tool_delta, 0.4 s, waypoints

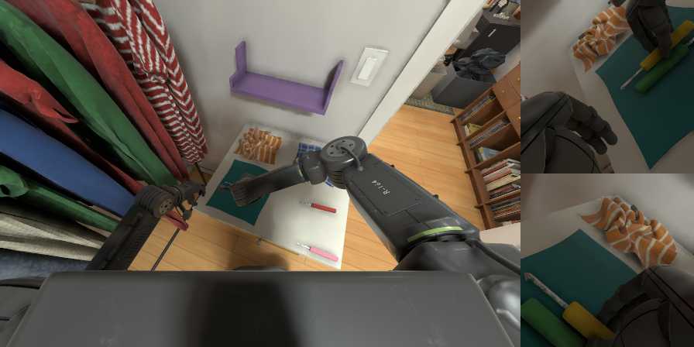R -58 650 341, -15 99 4, 26 0 97, 11, tips 13 27 104, 17 52 105, 3 51 105, -11 49 102, -23 49 92. L -220 605 271, 0 100 1, -38 1 -93, 29, tips 12 -18 105, 18 -60 105, 3 -60 105, -11 -60 102, -23 -62 92. Base. Head 0 57. Camera 1498, 1 84 54, 100 -2 0

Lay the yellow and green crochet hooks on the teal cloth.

R500500500500500500502t500499500i500501500m500501500r500502500l500501500 L500500500500500500501t500500500i500500500m500501500r500500500l500500500 B500500500
